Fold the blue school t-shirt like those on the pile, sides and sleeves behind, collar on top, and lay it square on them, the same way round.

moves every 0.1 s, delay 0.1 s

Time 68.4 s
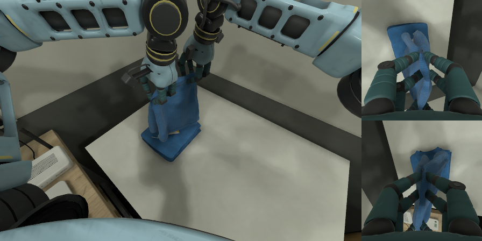C552 R509567349481596521565528430002t518493631i519512631m481511631r481492631e573526284 L483567326481596521435472570003t519509631i519490630m481499630r481517629e418519301 E511552

R514499502502522501500 L499499524502522501500
R514500502502522501500 L500500525502522501500t499473483
R514500503502522501500 L502500526503522501500e498504501
R514500503502522501500 L503500527503521501500
R514499504503521501500 L504499528504521501500
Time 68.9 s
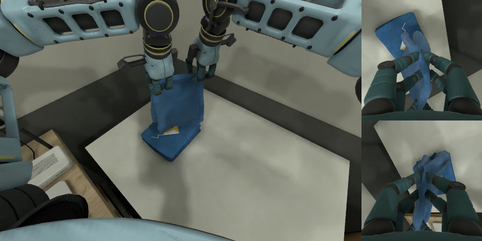C552 R514567351487595528541531414002t517493631i519512631m481511631r481492631e576524282 L483567336487595527459470586003t519509630i519490630m481499630r481517629e416522302 E511552

R514499504503521501500 L506499529504521501500
R513500505503521501500 L507500530504521501500
R513500506503521500500 L508500530504521501500
R512500506503521500500 L509500530504521501500
R511500506504520500500 L509500530504521500500
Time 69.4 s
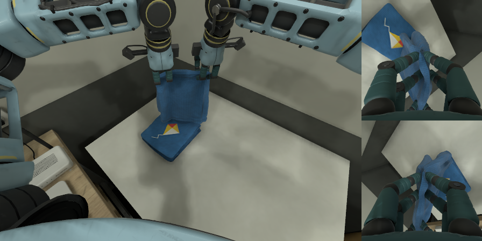C552 R520567353495594534514535407002t517493631i519511631m481511631r481492631e577522281 L485567348495594534485466593003t519509630i519490630m481499630r481517629e417524303 E511552

R510500506504520500500 L510500530504520500500
R510500506504520500500 L511500529504519499500
R509500506503519500500 L511500528504519499500
R509500505503518500500 L511501528504518499500
R508501505503518499500 L512501527504518499500
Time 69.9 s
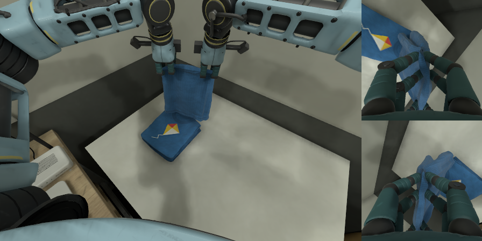C552 R524567356505592539489539409002t517493631i519511631m481511631r481493631e575520281 L489567361505592538511462592003t519508630i519490630m481499630r481517629e419527305 E511552

R508502505503518499500 L513502526504518499500
R507503506503517499500 L513502525504517499500
R507503507503516499500 L513502524504516499500
R506503506503515499500 L513503523503515499500
R505503506503515499500 L513503522503515499500
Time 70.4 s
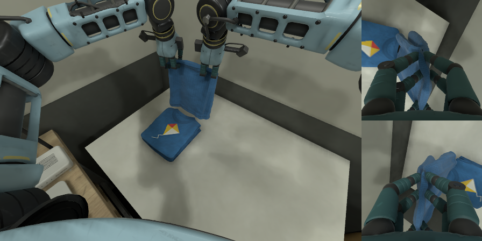C552 R527568359515591539468542415002t517493631i519511631m481511631r481493631e571520282 L494568372515591540532458585002t519508630i519490630m481499630r481517629e423531308 E511552

R505503505503514499500 L513503521503514498500
R505503505503513499500 L512503519503513498500
R504503505503512499500 L511503518503512498500
R504503505503511499500 L511502517503511499500
R504502505502510499500 L510502515503510499500
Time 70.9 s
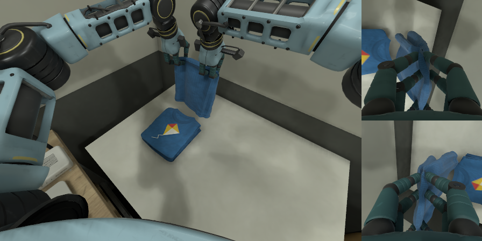C552 R529570362524589539453546424002t517493631i519511631m481511631r481493631e567521283 L499570380524589538546455576002t519508630i519489630m481499630r481517629e428534310 E511552

R503502504502509499500 L509502513503509499500
L506502508
R501500501501504499500 L504501503
R501500499 L502499500
hold
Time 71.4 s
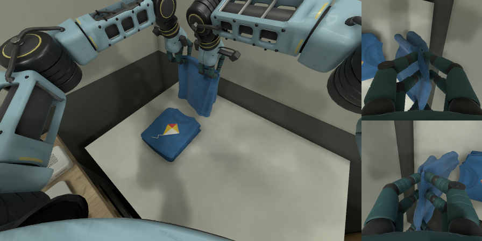C552 R530570364529588538446548431002t517493631i519511631m481511631r481493631e563522284 L502571385529588538554452570002t520508630i519489630m481499630r481517629e432536311 E511552

hold
hold
hold
L500499498500501500500
L500498498
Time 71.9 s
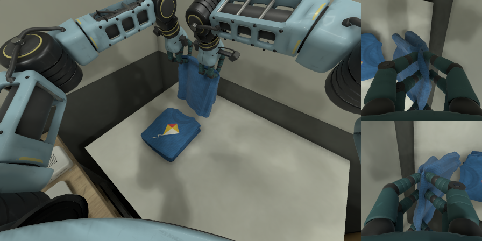C552 R530571364530588538446548431002t517493631i519511631m481511631r481493631e563522284 L502571386529588538554452569002t520508630i519489630m481499630r481517629e432536311 E511552

hold
hold
hold
hold
hold
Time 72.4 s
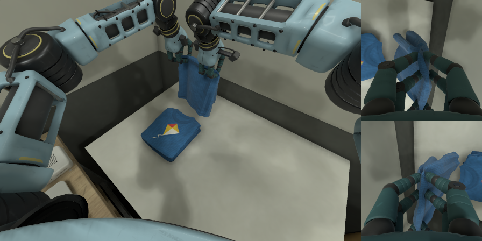C552 R530571364530588538446548431002t517493631i519511631m481511631r481493631e563522284 L502570386530588538554452569002t520508630i519489630m481499630r481517629e432536311 E511552

hold
hold
hold
hold
hold
R501505498 L500505498
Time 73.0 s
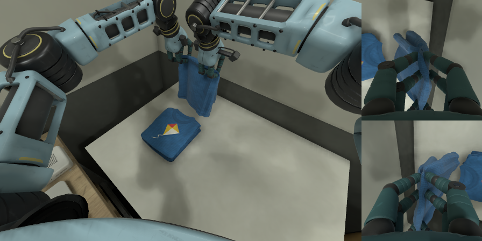C552 R530571364530588538446548431002t517493631i519511631m481511631r481493631e563522284 L502570386530588538554452569002t520508630i519489630m481499630r481517629e432536311 E511552

R500510498 L500510498
R500515497 L499515497e498504501
R499516496e500504502 L499516496
R497515494e500503501 L497515494
R495514492e500502501 L495514491
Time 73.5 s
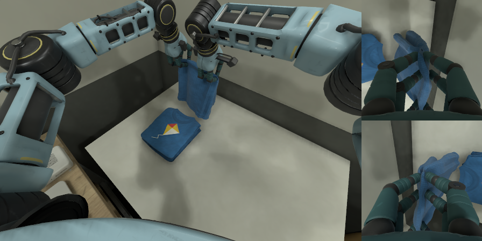C552 R530575364530588538446548431002t517493631i519511631m481511631r481493631e563523284 L502575385530588538554452569002t520508630i519489630m481499630r481517629e431537311 E511552

R492512488e500501500 L492512488
R490511484 L489511484
R487508481 L487509481
R486506479 L486506480
R485505478 L485505478
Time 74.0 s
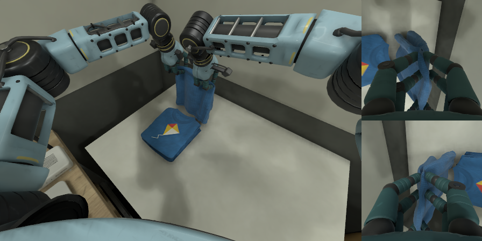C552 R526580359530587538446549431002t517493631i519511631m481511631r481493631e564523284 L498580380530588538554452569002t520508630i519489630m481499630r481517629e424539310 E511552

R485505478 L485504478
R485505478 L484505477
R485506477 L484506478
R485509477 L484509477
R485511477 L485511478
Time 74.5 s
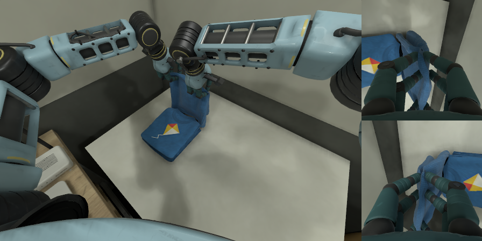C552 R519582350530587538446549431002t517493631i519511631m481511631r481493631e563521283 L492582372530587538554452569002t520508630i519489630m481499630r481517629e414540307 E511552

R485514478 L485513478
R485515478 L485514478
R485516478 L485516478e482504489
R486517479 L486517479500500500500
R486518479501500500500 L486518479501500499500
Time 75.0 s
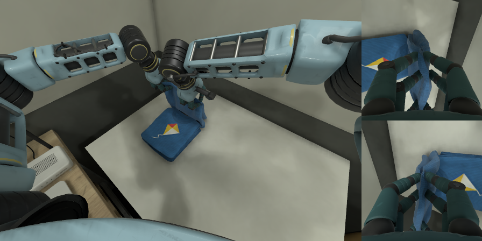C552 R513588342530587538446549431002t517493631i519511631m481511631r481493631e561521283 L485588364530587538554452569002t520508630i519489630m481499630r481517629e405542302 E511552

R486519479 L486518480
R486519480502500499500 L486519480501501499500
R487520480502500498500 L486520480502501499500
R487520481502500498500 L486520480502500498500
R487521480502500498500 L487521480503500498500
